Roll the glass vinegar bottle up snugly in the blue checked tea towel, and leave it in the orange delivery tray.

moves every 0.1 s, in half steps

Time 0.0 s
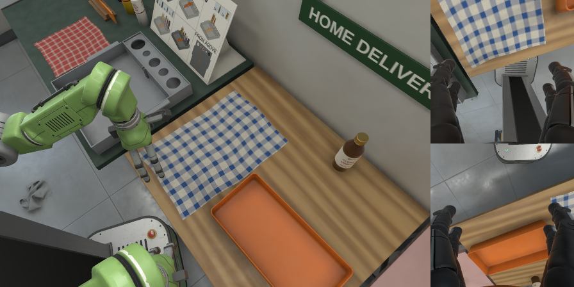C562 R462659252500600500471500596126t518426647i518574647m482574647r482426647e396623224 L441659330500600500529500404126t518574647i518426647m482426647r482574647e369622320

R498500499 L498500499
B504499505
B514498516
L502500501 B526497531
B538496545
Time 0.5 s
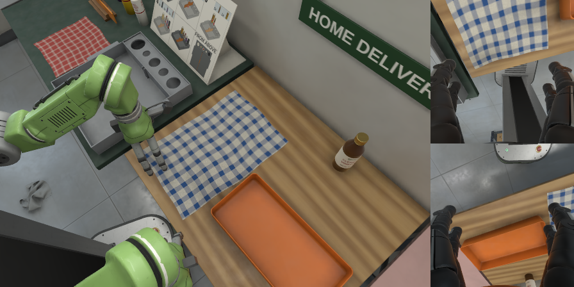C562 R469658259501600500465500594126t518426647i518574647m482574647r482426647e403623227 L442658335501600500535500406126t518574647i518426647m482426647r482574647e372622321

B546495555
B551495560
B550495560
B546496555
B538496546
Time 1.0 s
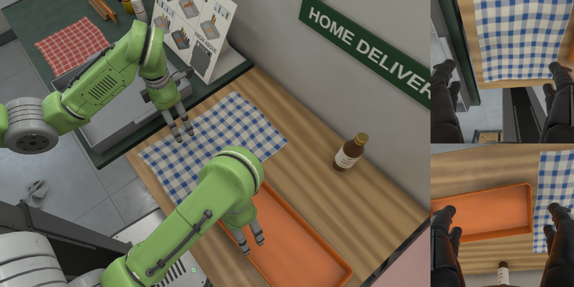C562 R497659289500600500446500584126t518426647i518574647m482574647r482426647e437623242 L454659358500600500554500416126t518574647i518426647m482426647r482574647e386622328

B527497533
B513499517
hold
hold
hold
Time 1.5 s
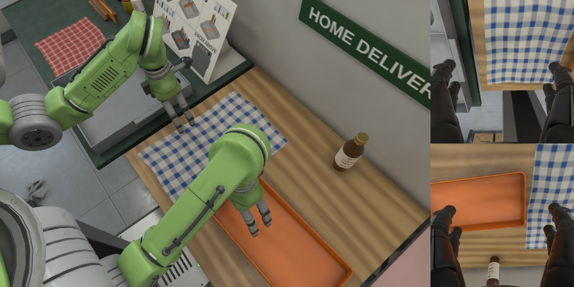C562 R498659295500600500442500581126t518426647i518574647m482574647r482426647e445623247 L453659362500600500558500419126t518574647i518426647m482426647r482574647e388622330

hold
hold
hold
hold
hold
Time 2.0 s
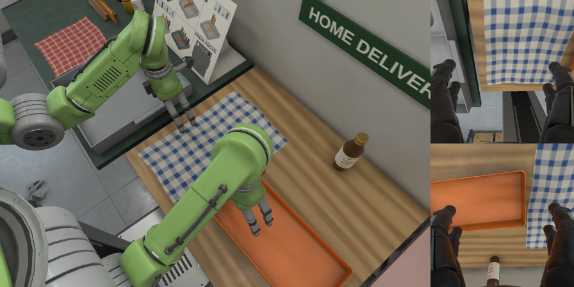C562 R500659296500600500442500582126t518426647i518574647m482574647r482426647e445623248 L454659362500600500558500419126t518574647i518426647m482426647r482574647e389622330

hold
R503500504491490496500t500503500i500497500m500497500r500503500 L489508495500486500500t500497500i500504500m500504500r500496500
R513506515481478493500t500509500i500491500m500491500r500509500 L484520492500472500500t500491500i500509500m500509500r500491500
R520508523474468490500t500512500i500488500m500488500r500512500 L478530490500460500500t500488500i500512500m500512500r500488500
R525510527470462488500t500510500i500489500m500489500r500511500 L475536488500452500500t500490500i500511500m500511500r500489500
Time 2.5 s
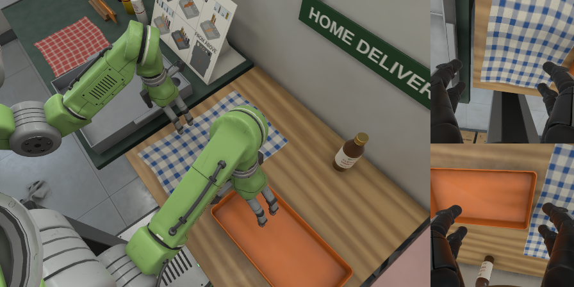C562 R503660299507599485429515568110t518437647i518563647m482563647r482437647e449621252 L450664360500600500575500434111t518564647i518437647m482437647r482563647e386626329

R524510529467458486500t500507500i500489500m500489500r500511500 L470538488500448500500t500493500i500511500m500511500r500489500
R524510529467456486500t500506500i500489500m500489500r500511500e522506542 L469540487500446500500t500494500i500511500m500511500r500489500e484518492
R523510527467456486500t500505500i500489500m500489500r500511500 L468540484500446500500t500495500i500511500m500511500r500489500
R523510527466456483500t500506500i500496500m500496500r500504500 L468540483500446500500t500494500i500511500m500511500r500489500
R524512525466456483500t500507500i500496500m500496500r500504500 L468538484500446500500t500493500i500511500m500511500r500489500
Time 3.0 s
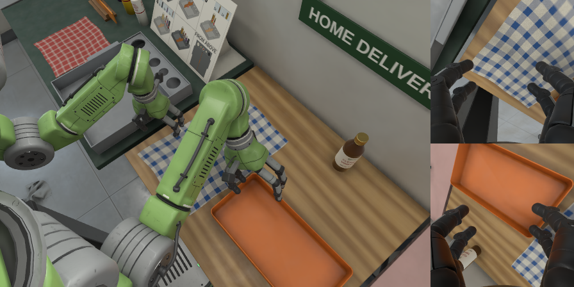C562 R511663306530587461413542525088t518446647i518550647m482550647r482450647e455621263 L442675357500600500598500480085t518554647i518453647m482453647r482547647e377635324

R525512526467456486500t500501500i500497500m500497500r500503500 L469540485500446500500t500492500i500511500m500511500r500489500
R525512526467456486500t500507501i500481499m500481499r500519499 L471540486500446500500t500491500i500512500m500512500r500488500
R523514527467456486500t500501500i500499500m500499500r500501500 L471538486500448500500t500491500i500512500m500512500r500488500
R524516525468456484500t500506500i500495500m500495500r500505500 L471534486500452500500t500491500i500512500m500512500r500488500
R526516524468456484500t500501499i500509500m500509500r500491500 L475532488500456500500t500491500i500512500m500512500r500488500
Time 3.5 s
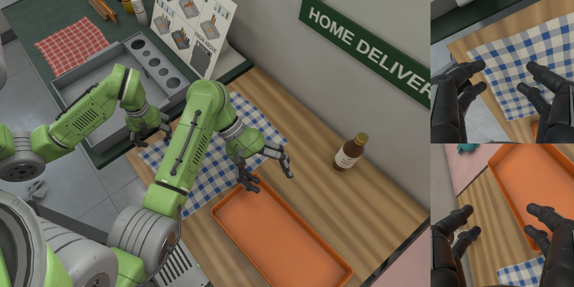C562 R519667313558567453419552473074t518453647i518542647m482542647r482458647e456625270 L434686354500600500596499528054t518540647i518470647m482470647r482530647e368642319

R528518525467456486500 L479528488500462500500t500488500i500506500m500506500r500494500
R529522527465454485500 L481524489500466500500t500488500i500506500m500506500r500494500
R529524527467454486500t500499500 L483520490500470500500t500487500
R530524526467454486500 L486518493500476500500t500497499i500507498m500507498r500493498
R531526524467454486500 L487514494500480500500t500489496i500518494m500518494r500482494
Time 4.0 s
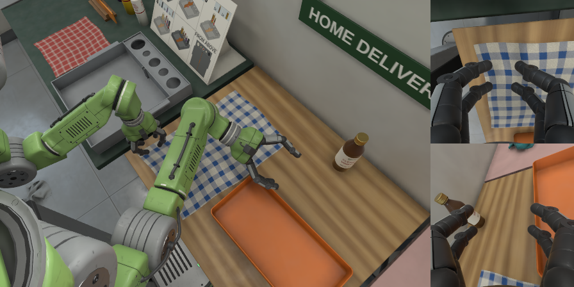C562 R528672321583543464446543427080t518452647i518548647m482548647r482452647e454631271 L430692352500600501584499554030t518525646i518480646m482480646r482520646e363644316

R531526524467456486500 L489512495500484500500t500497499i500502499m500502499r500498499
R531524524467456486500 Lt500491498i500508498m500508498r500492498
R533524525467454486500 L499500497500498500500t500502502i500491503m500491503r500509503
R542526523467454486500
R550528520469458487500
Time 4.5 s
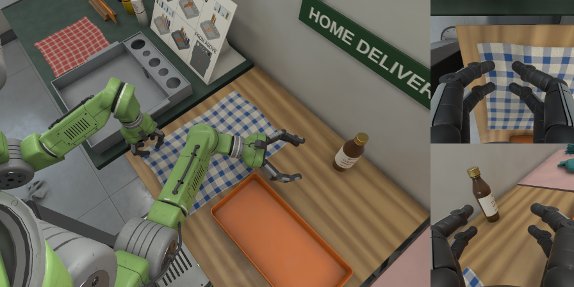C562 R539678329597524490486518403080t518452647i518548647m482548647r482452647e454637267 L429693351501600500581499559025t518521646i518480646m482480646r482520646e361644316

R559530515476464490500
R566530510482472491500 L500500500
R564526504487480494500
R559524502490484497500
R551520500492488498500
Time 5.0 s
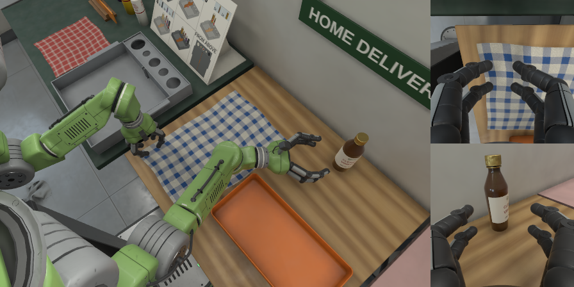C562 R555685333598518507507502400080t518452647i518548647m482548647r482452647e458640268 L429693351500600500581499559027t518522647i518479646m482479646r482521646e362644316

R541516498495490497500
R522508495
R506502496
hold
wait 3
R499498497
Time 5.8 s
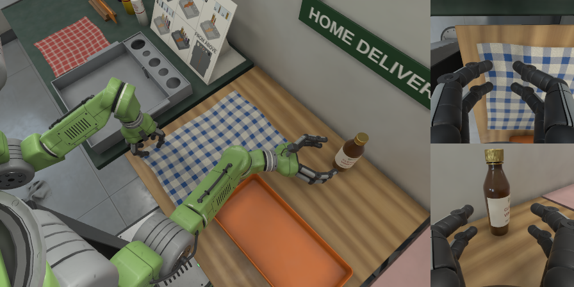C562 R560686333598517510510500401080t518452647i518548647m482548647r482452647e460641269 L429693351500600500581499559027t518522647i518479646m482479646r482521646e362644316

hold
R499498497
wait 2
R517502510t500503500i500498500m500498500r500502500
R536504522i500496500m500496500r500504500
R549506519499498502500t500513499i500482499m500482499r500518499
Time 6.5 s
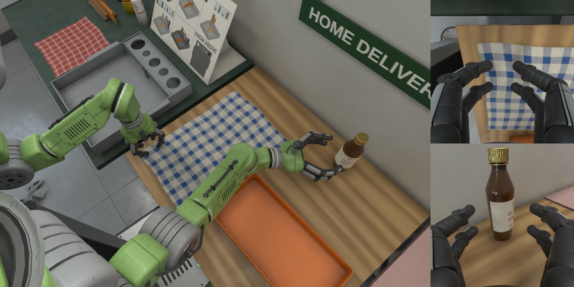C562 R565687336598517510510500401075t518455647i518546647m482546647r482454647e463641272 L429693351500600501581499559027t518522647i518479646m482479646r482521646e362644316

R551510509t500502500i500497500m500497500r500503500
R547508505500500500500t500510499i500486498m500486498r500514498
R539504503t500495500i500506500m500506500r500494500
R531504500t500496500i500506500m500506500r500494500
R524502501
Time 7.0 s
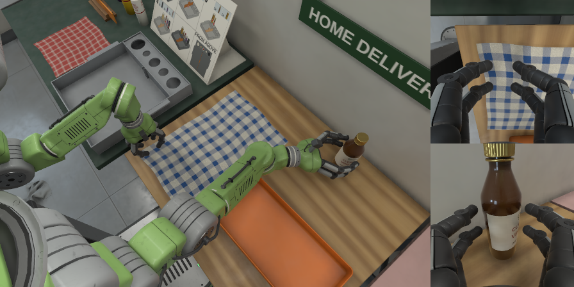C562 R576689337598517510511500401068t518457646i518541647m482541647r482458647e472640279 L429693351500600500581499559027t518522647i518479646m482479646r482521646e361644316

R513500500
hold
hold
Rt500503500i500497500m500497500r500503500
Rt500509500i500491500m500491500r500509500
Rt500512500i500488500m500488500r500512500
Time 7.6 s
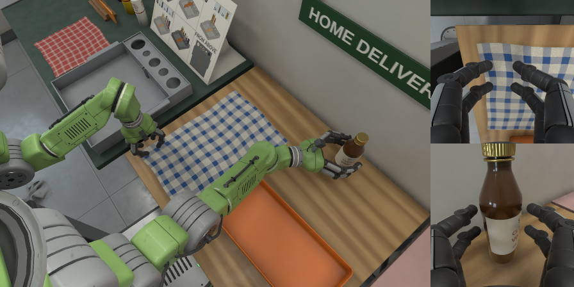C562 R577689337598517511511500401065t518459647i518541647m482541647r482459647e473639280 L429693351500600500581499559027t518522647i518479646m482479646r482521646e361644316

Rt500512500i500488500m500488500r500512500
Rt500512500i500488500m500488500r500512500
Rt500504499i500494499m500494499r500506499
Rt500514496i500479494m500479494r500521494
Rt500524491i500465486m500465486r500534487
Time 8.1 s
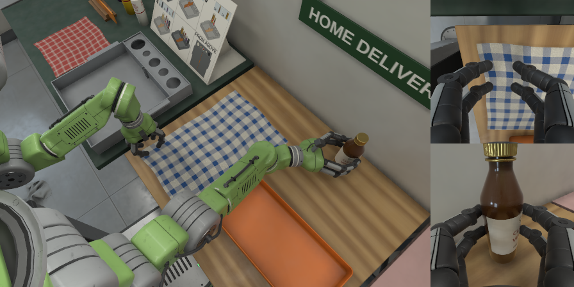C562 R577689337598517511511500401048t518468647i518532647m482532647r482468647e473639280 L429693351500600500581499559027t518522647i518479646m482479646r482521646e361644316

Rt500528490i500461484m500461484r500539484
hold
Ri500463485
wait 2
R494474499504504506500
R491446500506508514500
R485414504510512520500
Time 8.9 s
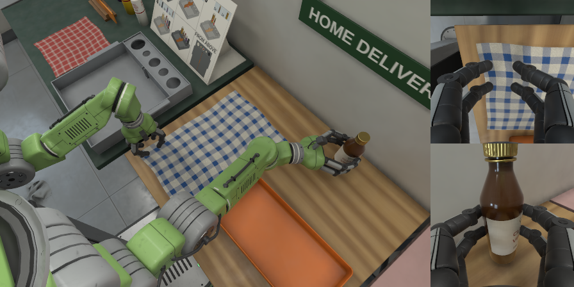C562 R577685337597523508508503400045t518469646i518531646m482531646r482469646e471637278 L429693351500600500581500559027t518522647i518479646m482479646r482521646e361644316

R473404505512516526500
R446422511515518529500
R418454514516520532500
R402478515517520535500
R401488517517520535500
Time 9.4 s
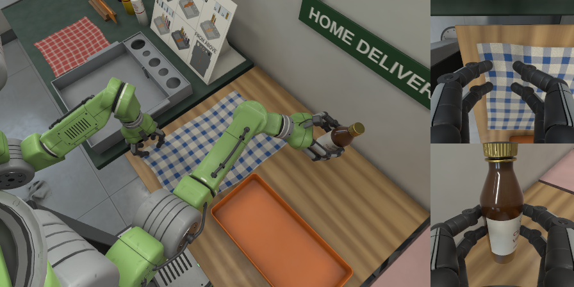C562 R559671339587549498489516402045t518469646i518531646m482531646r482469646e465626276 L429693351500600500581499559027t518522647i518479646m482479646r482521646e361644316

R399492516515520534500
R399492516515520534500
R400494514515520534500
R400494514515520534500
R400500514517522535500e488494506 Le500498500
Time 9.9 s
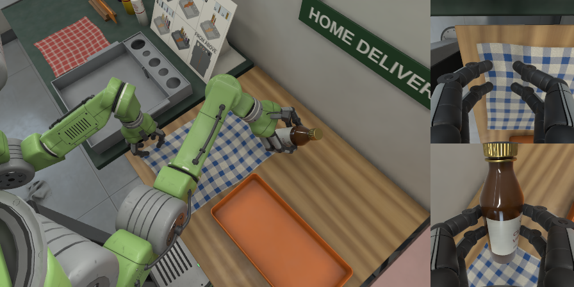C562 R532671344567574493465523409045t518469646i518531646m482531646r482469646e460620277 L429693351500600500581499559027t518522647i518479646m482479646r482521646e362644316

R401506512516522536500
R403514513517522539500
R405518512518522540500
R404520511518522540500
R404520511517522539500
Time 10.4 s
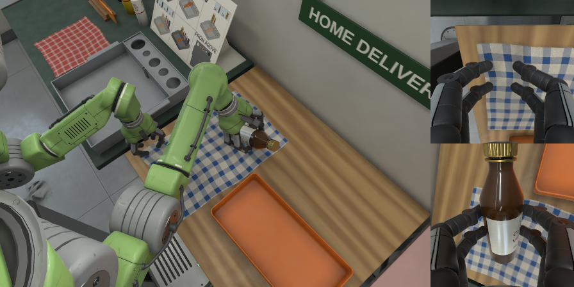C562 R505677348536593496440520422045t518469646i518531646m482531646r482469646e457620277 L429693351500600500581499559027t518522647i518479646m482479646r482521646e361643316

R406522510517522539500
R409522509518522537500 L497502496
R416522508517522535500 L492516494
R423528507516518532500 L488530492
R439534506514514527500 L487536494499500502500
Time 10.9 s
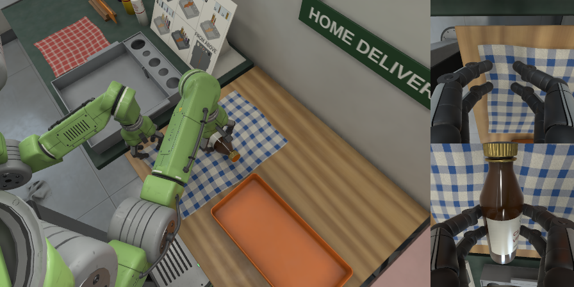C562 R480685351504600507422508438045t518469646i518531646m482531646r482469646e455625273 L428697350500600500581500559027t518522647i518479646m482479646r482521646e360644315

R456542503510512520500 L491538496
R472542502507508517500 L495534496
R481538502506506512500 L499528497
R486530502505504507500 L500520500
R489524499504504506500 L498516499
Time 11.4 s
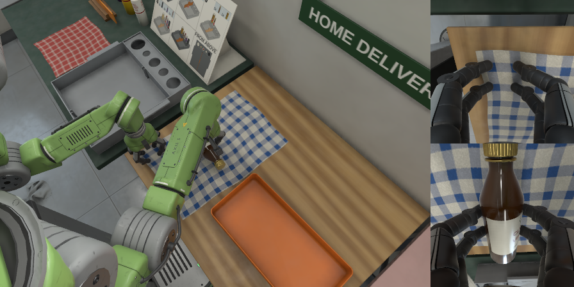C562 R472697352492599513417501444045t518469646i518531646m482531646r482469646e455631270 L427705350499600500581501559027t518522647i518479646m482479646r482521646e359645314

R495512497
hold
hold
L499504497m500499500
L499508497
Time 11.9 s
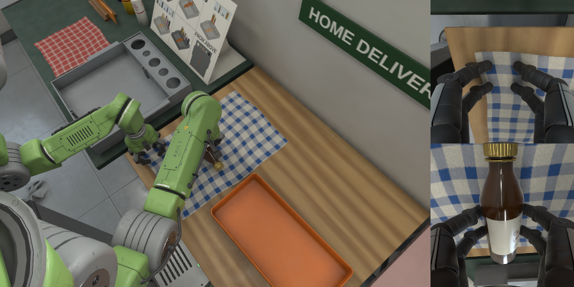C562 R472699352490599514417500445045t518469646i518531646m482531646r482469646e455632270 L427706350500600500581500559027t518522646i518479646m482478646r482521646e359645314

L499508497
Lm500499501
Li500499501r500501501
R500496500
R500498500
R500508500
R501518498e500500500 Lr500502501
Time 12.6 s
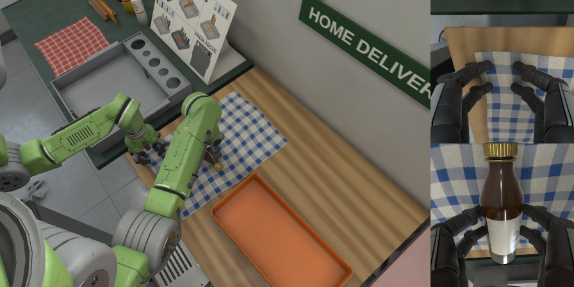C562 R471700352490599514417499445045t518469646i518531646m482531646r482469646e455632270 L427706350500600500581500559027t518522646i518478646m482478646r482521646e359645314

R501516498e500498500
R501510498t500520493i500471490m500470490r500530490e500496500 Le499506497
Rt500507498i500490498m500489498r500511498e501502498 Le498506499
R501502498t500499500i500501500m500500501r500499500 Lt500501501m500498502
Rt500499500i500501500m500501500r500499500 Lr500502501
Rt500498500i500501500m500501500r500498500 Li500498501
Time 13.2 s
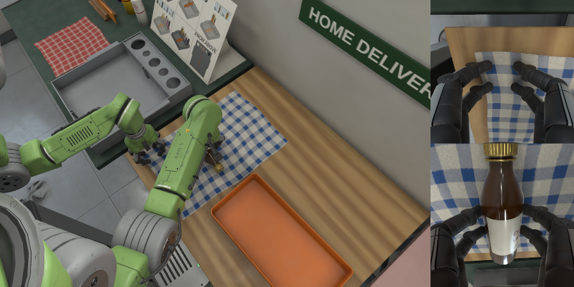C562 R472702352490598514417500445050t518467646i518533646m482533647r482467646e455632270 L426706350500600500581500559027t518522647i518479647m482479647r482522647e359645314

Rt500498500i500501500m500502500r500498500 Lt500501500
Rt500495500i500505500m500505500r500495500
Rt500494500i500507500m500506500r500494500
L499510497500500500500m500497501
Ri500503500
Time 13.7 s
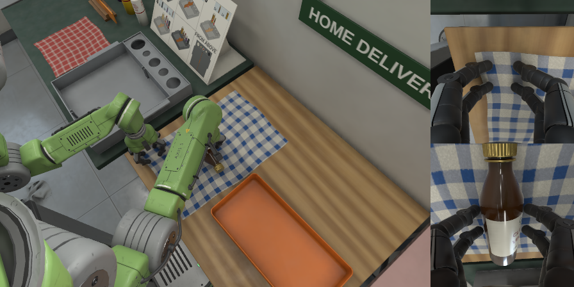C562 R472703352490599514417500445062t518461646i518539646m482539647r482461646e455633270 L426706350500600500581500559027t518522647i518478647m482479647r482522647e359645314

hold
Lr500502501
hold
Li500497501
hold
Lr500503501
Lm500496502
